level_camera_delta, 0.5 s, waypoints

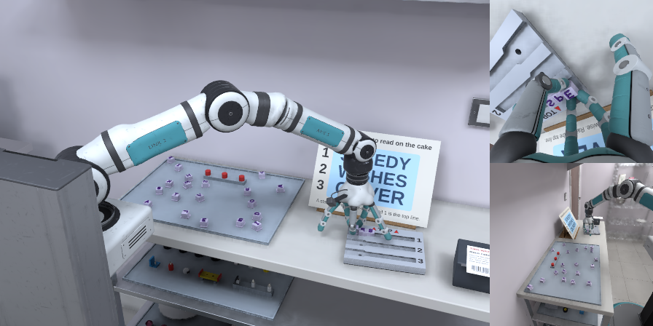R 296 822 1221, 2 100 -1, 30 0 95, 20, tips 0 -19 147, 89 -29 145, 9 14 146, -11 14 147, -97 -31 142. Base. Camera 860, -1 45 89, 100 2 0

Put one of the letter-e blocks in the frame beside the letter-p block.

R499502498501500502510t500496499i502500499m503503500r497505500l498500499 B500500500
